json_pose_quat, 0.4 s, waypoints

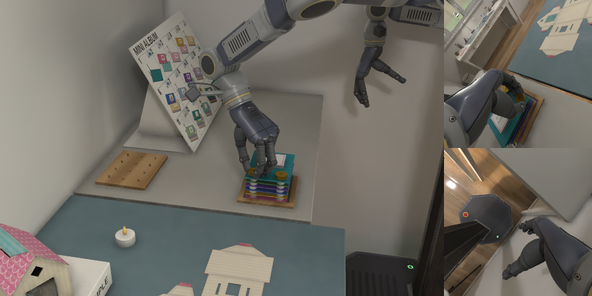R 103 -169 878, -65 4 -76, 76 7 -64, 96, tips 15 -12 123, 21 106 124, 4 106 125, -13 107 122, -28 104 102. L 401 335 871, -2 1 -100, 82 -58 -2, 17, tips 15 -31 124, 23 -63 125, 6 -64 125, -10 -43 56, -22 -42 51. Base. Camera 273 1249 1401, 19 -87 -46, -98 -21 0
{"right": {"position": [0.103, -0.169, 0.878], "rotation": [0.266, -0.644, -0.682, 0.220], "gripper": 0.096, "thumb": [0.015, -0.012, 0.123], "index": [0.021, 0.106, 0.124], "middle": [0.004, 0.106, 0.125], "ring": [-0.013, 0.107, 0.122], "little": [-0.028, 0.104, 0.102]}, "left": {"position": [0.401, 0.335, 0.871], "rotation": [0.010, -0.887, -0.461, 0.007], "gripper": 0.017, "thumb": [0.015, -0.031, 0.124], "index": [0.023, -0.063, 0.125], "middle": [0.006, -0.064, 0.125], "ring": [-0.010, -0.043, 0.056], "little": [-0.022, -0.042, 0.051]}, "base": [0.000, 0.000, 0.000]}

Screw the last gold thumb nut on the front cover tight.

{"left": {"position": [0.401, 0.334, 0.871], "rotation": [0.009, -0.886, -0.464, 0.007], "gripper": 0.026, "thumb": [0.014, -0.027, 0.124], "index": [0.023, -0.067, 0.125], "middle": [0.006, -0.068, 0.125], "ring": [-0.010, -0.042, 0.056]}}
